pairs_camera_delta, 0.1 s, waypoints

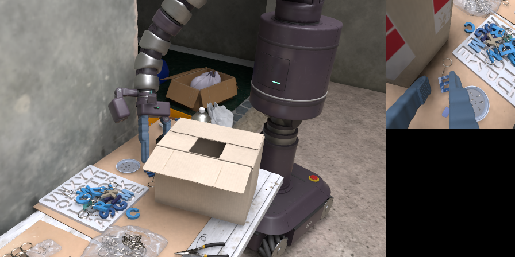R -140 96 1140, 3 99 -13, -90 -3 -43, 43. Camera 689, 5 -88 -48

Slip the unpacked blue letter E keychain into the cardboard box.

position x=-2 y=+5 z=-1 rotation rx=+0.1 ry=-0.8 rz=+0.0
